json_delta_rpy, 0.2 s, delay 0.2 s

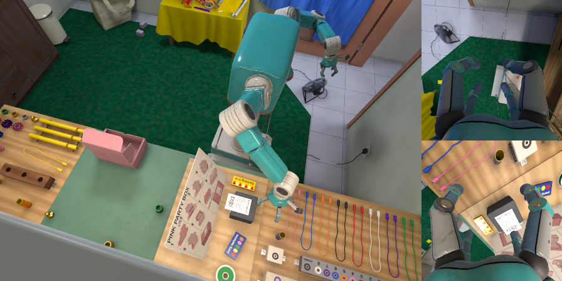R 239 -636 224, 7 -8 -99, -95 -31 -5, 118, tips 0 -66 123, 66 0 123, 0 65 123, -66 0 123. L 376 272 153, 29 10 -95, 79 -59 18, 54, tips 0 34 123, 33 0 123, 0 -33 123, -34 0 124. Base. Camera 57 -959 1253, -15 44 -88, 94 34 1

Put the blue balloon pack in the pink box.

{"right": {"position": {"x": -20.7, "y": -37.5, "z": -14.8}, "rotation": {"roll": 1.7, "pitch": 0.1, "yaw": -14.5}}}
